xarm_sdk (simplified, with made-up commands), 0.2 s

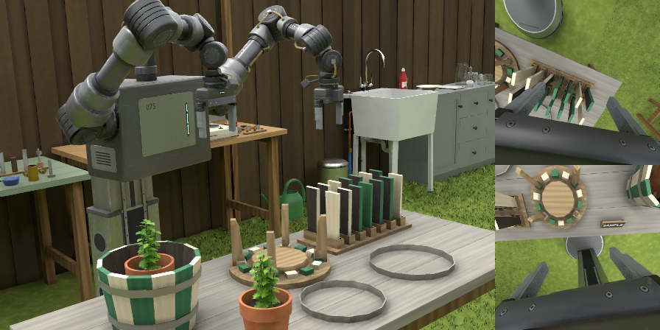R 317 19 399, 0 0 -100, 0 -100 0, 110. L 352 526 348, 0 0 -100, 0 100 0, 110. Base. Camera 1523 -1237 684, -64 73 -22, 76 65 -4
right.set_servo_cartesian([316.9, 19.5, 398.8, 180.0, 0.0, -0.1])
right.set_gripper_position(850)
left.set_servo_cartesian([352.4, 526.1, 348.1, -180.0, 0.0, 180.0])
left.set_gripper_position(850)
base.move(0.0, 0.0, 0.0)

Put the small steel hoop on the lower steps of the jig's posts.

right.set_servo_cartesian([325.2, 17.4, 390.7, 180.0, 0.0, -1.1])
right.set_gripper_position(819)
left.set_servo_cartesian([351.8, 526.3, 348.2, -180.0, 0.0, 180.0])
